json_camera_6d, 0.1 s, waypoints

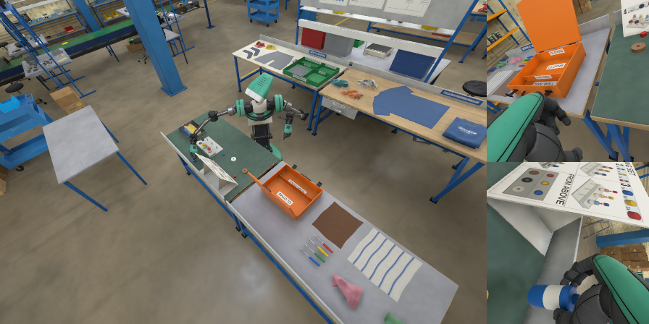R -521 -50 2105, -38 75 54, 44 66 -61, 31, tips 15 23 124, 24 69 126, 7 68 125, -10 43 56, -22 41 51. L 410 -249 2038, -7 67 73, 14 -72 68, 23, tips 15 -21 124, 15 -73 125, 6 -43 74, -10 -40 66, -21 -39 60. Base. Camera 1656, -12 -62 -78
{"right": {"position": [-0.521, -0.050, 2.105], "rotation": [0.815, -0.003, 0.579, 0.435, 0.663, -0.609], "gripper": 0.031, "thumb": [0.015, 0.023, 0.124], "index": [0.024, 0.069, 0.126], "middle": [0.007, 0.068, 0.125], "ring": [-0.010, 0.043, 0.056], "little": [-0.022, 0.041, 0.051]}, "left": {"position": [0.410, -0.249, 2.038], "rotation": [-0.987, -0.153, 0.045, 0.142, -0.722, 0.677], "gripper": 0.023, "thumb": [0.015, -0.021, 0.124], "index": [0.015, -0.073, 0.125], "middle": [0.006, -0.043, 0.074], "ring": [-0.010, -0.040, 0.066], "little": [-0.021, -0.039, 0.060]}, "base": [0.000, 0.000, 0.000]}

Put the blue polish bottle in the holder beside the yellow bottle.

{"right": {"position": [-0.532, -0.074, 2.107], "rotation": [0.812, -0.007, 0.584, 0.440, 0.666, -0.603], "gripper": 0.016, "thumb": [0.017, 0.040, 0.120], "index": [0.023, 0.058, 0.123], "middle": [0.006, 0.060, 0.122], "ring": [-0.010, 0.043, 0.056], "little": [-0.021, 0.040, 0.052]}, "left": {"position": [0.411, -0.248, 2.038], "rotation": [-0.988, -0.150, 0.041, 0.138, -0.726, 0.673], "gripper": 0.022, "thumb": [0.015, -0.020, 0.124], "index": [0.015, -0.073, 0.125], "middle": [0.006, -0.043, 0.074], "ring": [-0.010, -0.040, 0.065], "little": [-0.021, -0.040, 0.058]}, "base": [0.000, 0.000, 0.000]}
